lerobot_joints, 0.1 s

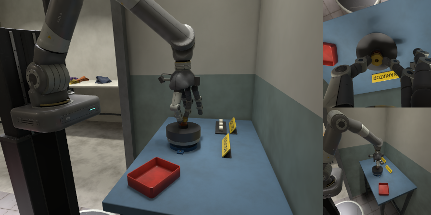R joints -1 25 24 107 -29 59 -66, 541 178 125, 0 0 -100, 15 99 0, 25, tips 0 -26 175, 30 100 175, 0 22 177, -30 95 176. Torso joints 764. Base. Camera 781 -529 361, -41 87 -26, 91 41 -4
{"j1.pos": -0.6, "j2.pos": 25.2, "j3.pos": 24.1, "j4.pos": 107.4, "j5.pos": -29.0, "j6.pos": 58.8, "j7.pos": -65.8, "grip.pos": 17, "thumb_x.pos": 0.0, "thumb_y.pos": -26.3, "thumb_z.pos": 175.1, "index_x.pos": 30.3, "index_y.pos": 99.8, "index_z.pos": 174.7, "middle_x.pos": 0.0, "middle_y.pos": 22.4, "middle_z.pos": 177.0, "ring_x.pos": -30.3, "ring_y.pos": 95.2, "ring_z.pos": 176.2, "t1.pos": 763.8, "forward.pos": 0.0, "left.pos": 0.0, "turn_left.pos": 0.0}

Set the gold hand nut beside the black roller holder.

{"j1.pos": 3.5, "j2.pos": 26.1, "j3.pos": 29.3, "j4.pos": 107.5, "j5.pos": -32.3, "j6.pos": 59.3, "j7.pos": -89.7, "grip.pos": 7, "thumb_x.pos": 0.0, "thumb_y.pos": -8.5, "thumb_z.pos": 168.7, "index_x.pos": 30.3, "index_y.pos": 99.5, "index_z.pos": 174.9, "middle_x.pos": 0.0, "middle_y.pos": -4.1, "middle_z.pos": 166.0, "ring_x.pos": -30.3, "ring_y.pos": 94.8, "ring_z.pos": 176.4, "t1.pos": 763.8, "forward.pos": 0.0, "left.pos": 0.0, "turn_left.pos": 0.0}
